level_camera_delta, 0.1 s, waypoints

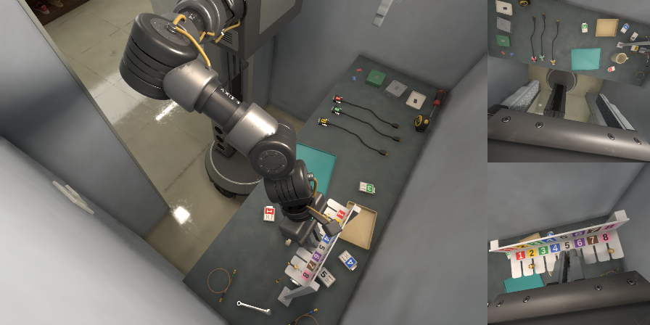R 165 620 146, 40 86 -30, -59 0 -80, 7. L 358 382 653, 0 100 0, -61 0 -79, 110. Base. Camera 1018, 0 87 49, 100 0 0

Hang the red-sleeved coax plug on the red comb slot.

R485496512500499501493 L500500501 B500500500
